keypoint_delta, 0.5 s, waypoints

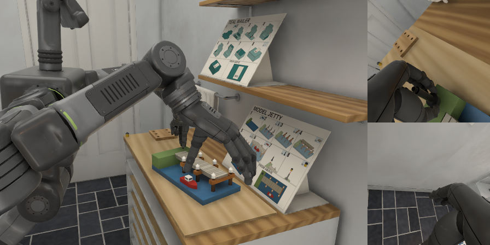R 64 242 516, 0 100 0, 97 0 -25, 96, tips 15 -12 123, 21 106 124, 4 106 125, -13 107 122, -28 104 102. L -2 438 1213, 0 100 0, 8 0 -100, 16, tips 15 -28 124, 24 -59 126, 6 -58 125, -10 -43 56, -22 -42 51. Base. Camera 1295, 0 27 96, 100 0 0

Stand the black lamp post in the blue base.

R500500500500500500500500500 L489502496520500523522499494t503480494i497513495m500507497r500500500l500500500 B500500500
